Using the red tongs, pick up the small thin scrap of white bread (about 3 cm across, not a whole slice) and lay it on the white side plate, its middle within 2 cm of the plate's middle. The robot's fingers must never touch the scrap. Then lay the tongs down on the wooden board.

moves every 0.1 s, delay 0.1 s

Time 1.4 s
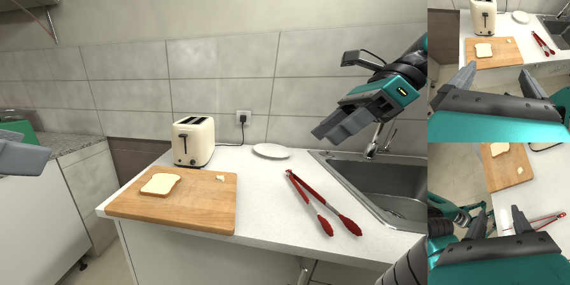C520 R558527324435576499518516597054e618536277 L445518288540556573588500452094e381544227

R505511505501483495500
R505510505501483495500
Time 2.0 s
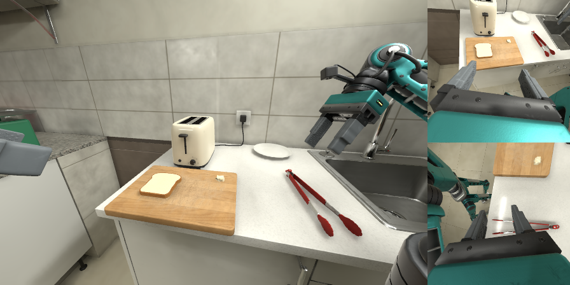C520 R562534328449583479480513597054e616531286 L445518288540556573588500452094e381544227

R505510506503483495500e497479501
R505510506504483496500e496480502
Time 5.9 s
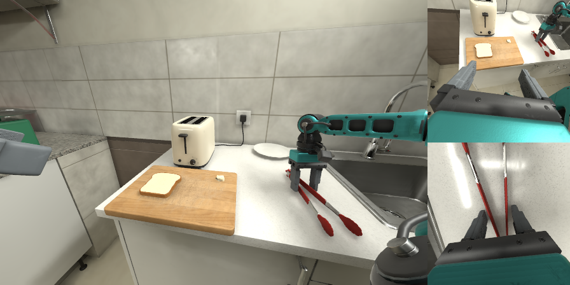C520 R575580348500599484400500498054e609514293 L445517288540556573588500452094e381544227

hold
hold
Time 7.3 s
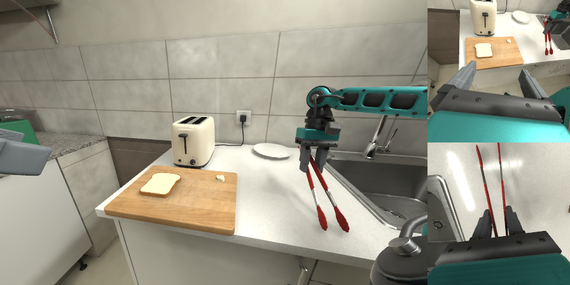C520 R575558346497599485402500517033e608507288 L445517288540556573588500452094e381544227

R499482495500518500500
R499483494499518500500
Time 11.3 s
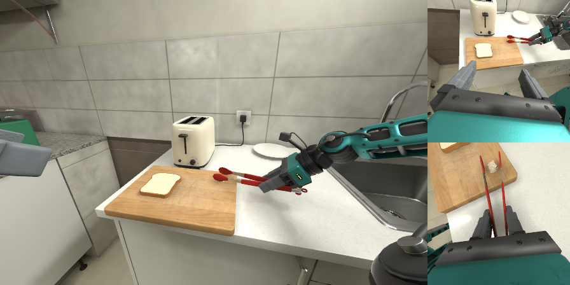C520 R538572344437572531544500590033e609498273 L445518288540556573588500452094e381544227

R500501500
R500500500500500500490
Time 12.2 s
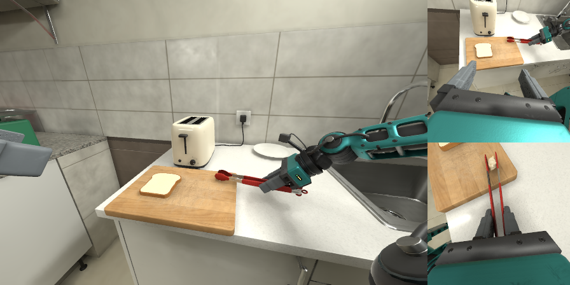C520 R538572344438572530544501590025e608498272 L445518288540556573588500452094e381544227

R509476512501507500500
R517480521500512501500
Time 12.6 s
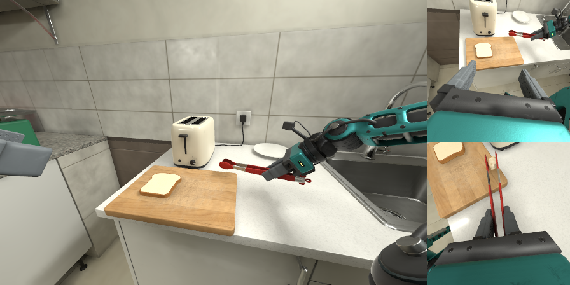C520 R543563350442572539555500583025e606494269 L445518288540556573588500452094e381544227

R524502529501518501500
R524502528501518501500
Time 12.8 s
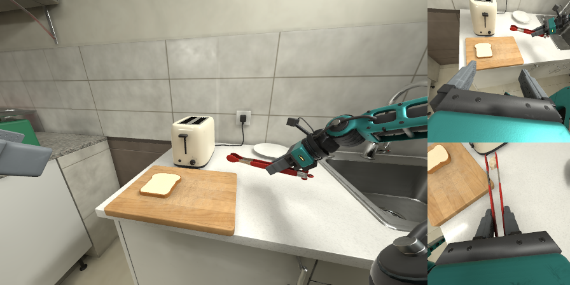C520 R548563357447571546566500575025e604492271 L445518288540556573588500452094e381544227

R523502526501518500500
R522502525500518500500
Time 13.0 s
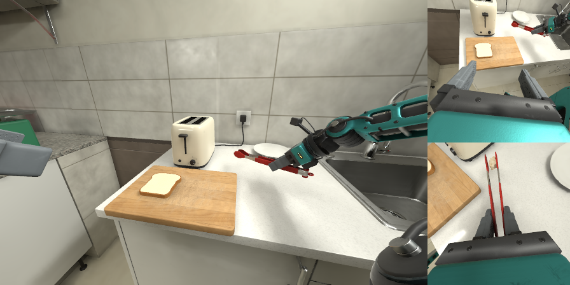C520 R554564363454571554576500565025e602489274 L445518288540556573588500452094e381544227

R522501525501518501500
R522501525501518501500
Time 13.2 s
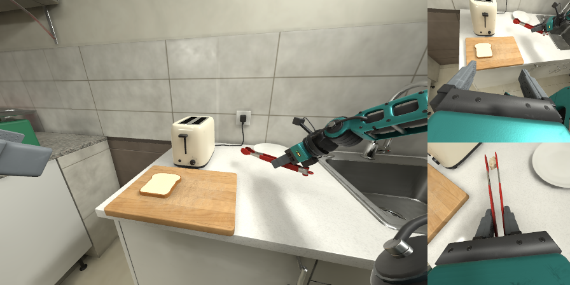C520 R559564369462571559584500554025e598486277 L445518288540556573588500452094e381544227

R523502525501518500500
R524502526501518500500
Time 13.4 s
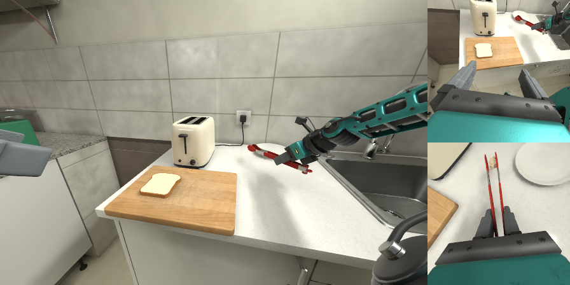C520 R564565374470570565591501541025e594484281 L445518288540556573588500452094e381544227

R525502527501518500500
R526502528501518500500
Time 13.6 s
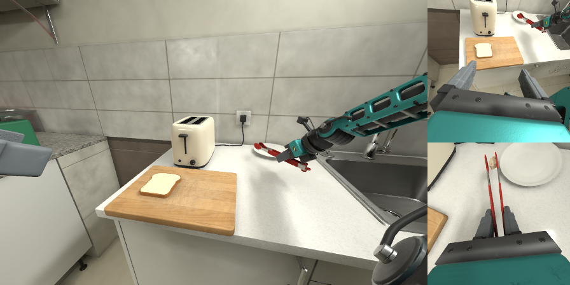C520 R569565380480570569596500528025e589482286 L445518288540556573588500452094e381544227

R526504528501516500500
R523506525501512500500
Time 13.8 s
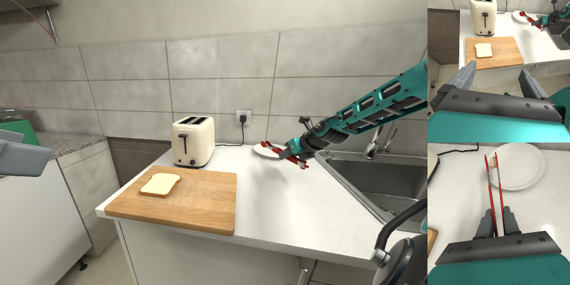C520 R575566387489570571599500515025e585481292 L445518288540556573588500452094e381544227

R517511518500506500500
R510514510500502500500
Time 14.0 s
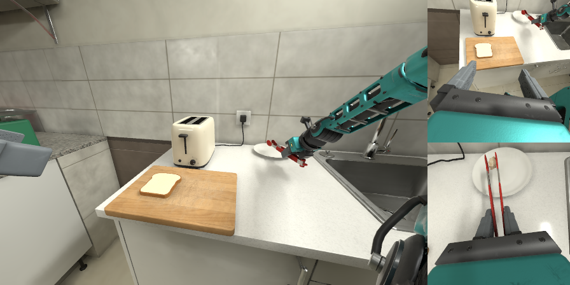C520 R580568392495570572600500507025e584483296 L445518288540556573588500452094e381544227

R504509504
hold
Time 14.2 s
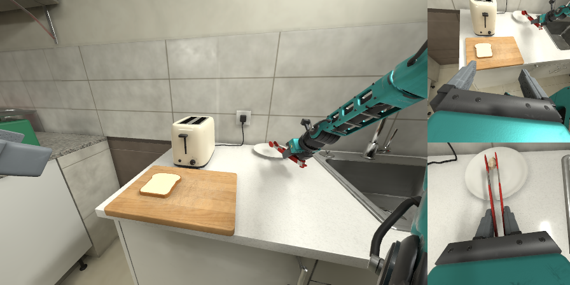C520 R582571394495570571600500506025e584485298 L445518288540556573588500452094e381544227

hold
hold
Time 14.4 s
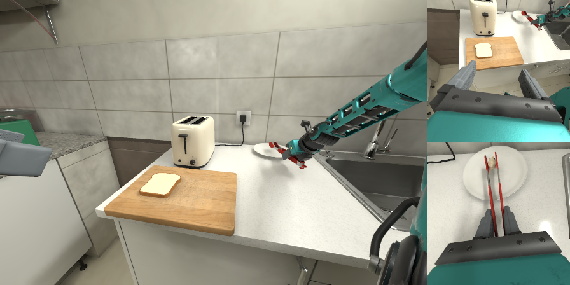C520 R582571394495570572600500506025e584485298 L445518288540556573588500452094e381544227

R499503498496500500500
R499506497493500499500
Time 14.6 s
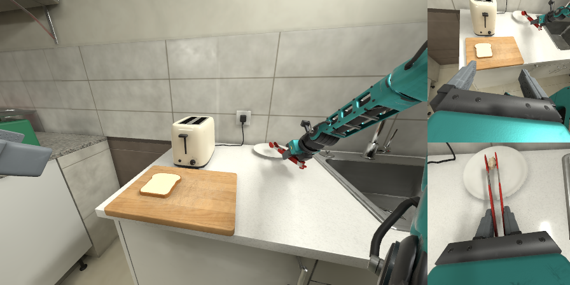C520 R582571394495570571600500506025e584485299 L445518288540556573588500452094e381544227

R499506498495500499500
R500505499497500500507
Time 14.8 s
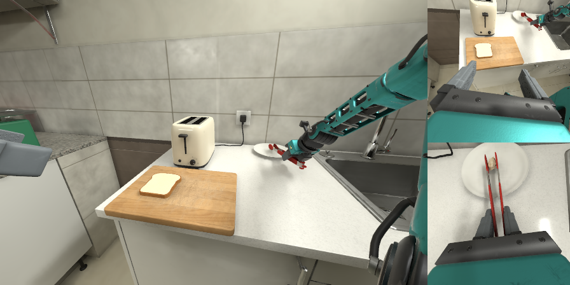C520 R581573393496574567600500506025e582485300 L445518288540556573588500452094e381544227

hold
hold
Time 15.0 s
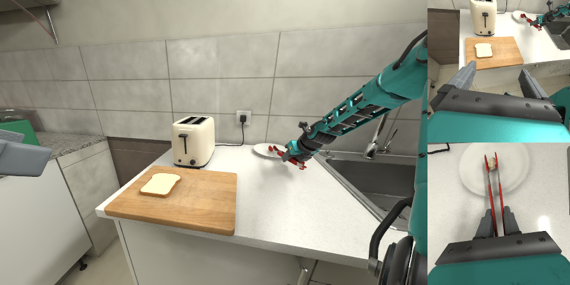C520 R581574393496576565600500506025e582485300 L445518288540556573588500452094e381544227

hold
hold
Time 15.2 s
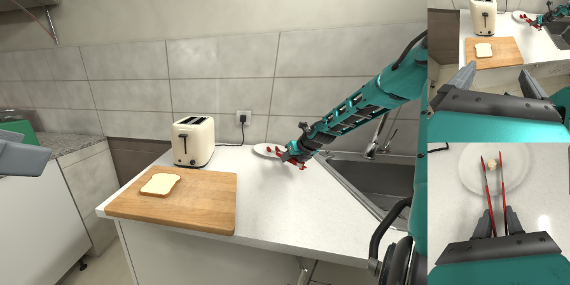C520 R581574393496576565600500506033e582485300 L445518288540556573588500452094e381544227

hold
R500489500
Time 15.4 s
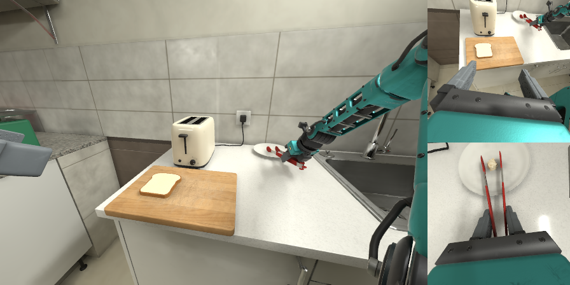C520 R581574393496576565600500506033e582485300 L445518288540556573588500452094e381544227

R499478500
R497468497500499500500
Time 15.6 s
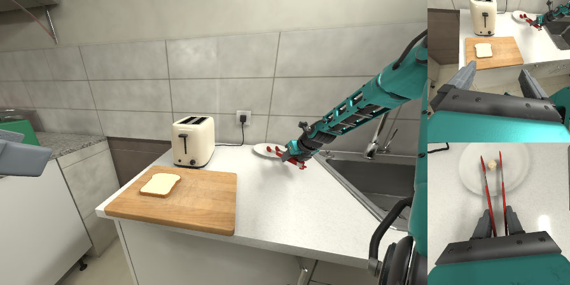C520 R581571393496576565600500506034e581483298 L445518288540556573588500452094e381544227

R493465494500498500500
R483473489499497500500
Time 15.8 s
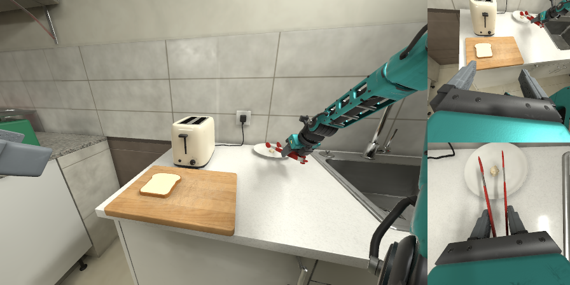C520 R580563392495576565600500507041e579479294 L445518288540556573588500452094e381544227

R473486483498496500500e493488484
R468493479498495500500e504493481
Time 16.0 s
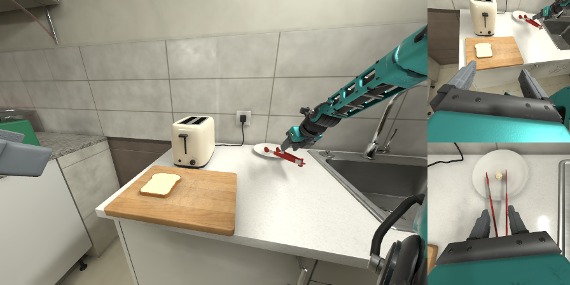C520 R576558389494576564600500510037e577476291 L445518288540556573588500452094e381544227

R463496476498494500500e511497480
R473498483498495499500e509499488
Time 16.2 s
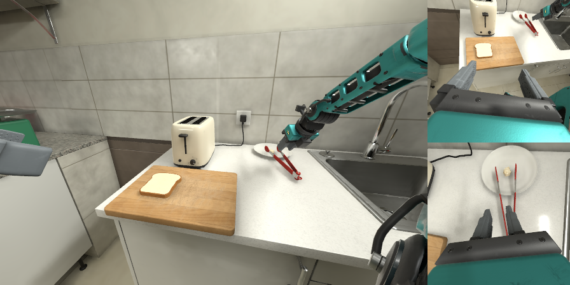C520 R568557384491577563599500514032e579475286 L445518288540556573588500452094e381544227

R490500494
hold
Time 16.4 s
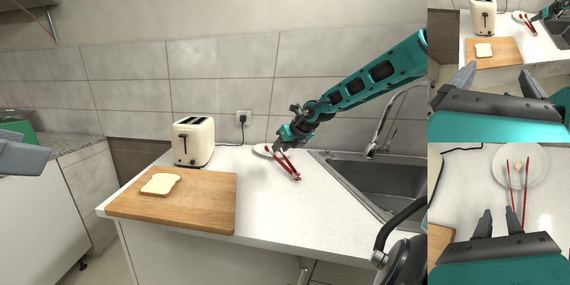C520 R563556381490578562599499517032e580475285 L445518288540556573588500452094e381544227

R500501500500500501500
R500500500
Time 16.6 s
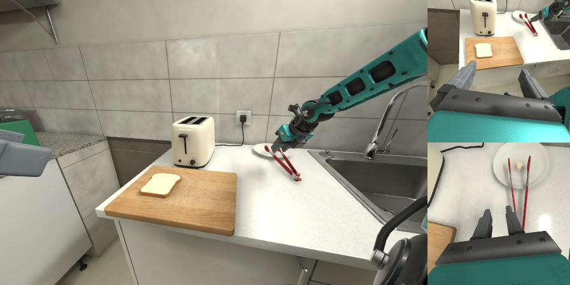C520 R563557381490578562599500517032e580475285 L445518288540556573588500452094e381544227

R500500500500500500522
R504503503501501500500
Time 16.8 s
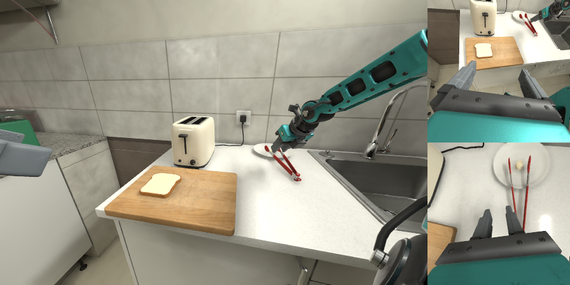C520 R563557381489578562599500517032e580475285 L445518288540556573588500452094e381544227

R511507507502503500500e504505505
R518511510503505500500e503506509
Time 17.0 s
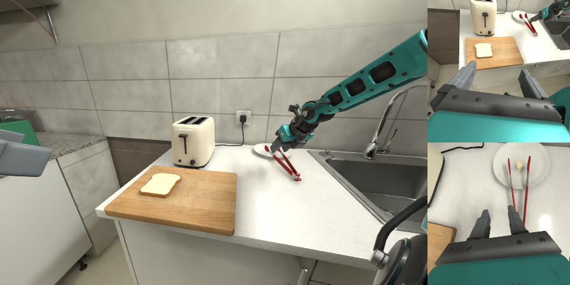C520 R565558382490577563599500516049e581476287 L445518288540556573588500452094e381544227

R523514513504507501500e496504514
R523515514504508501500e491503517
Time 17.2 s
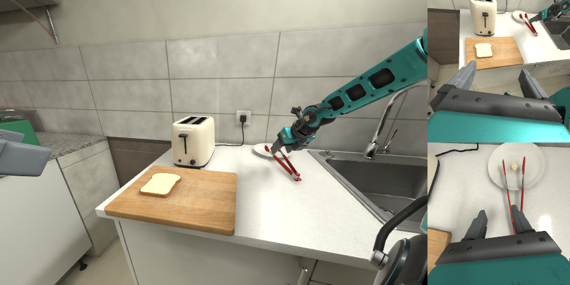C520 R569560384493576565599500511054e580477289 L445518288540556573588500452094e381544227

R521516512504507500500
R516515509503505500500
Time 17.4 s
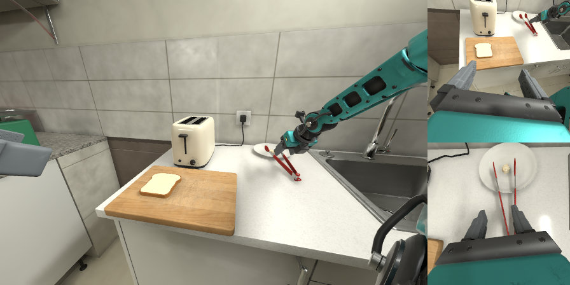C520 R574564388496574568600500505054e579478293 L445518288540556573588500452094e381544227

R509515505502502500500
R504512502
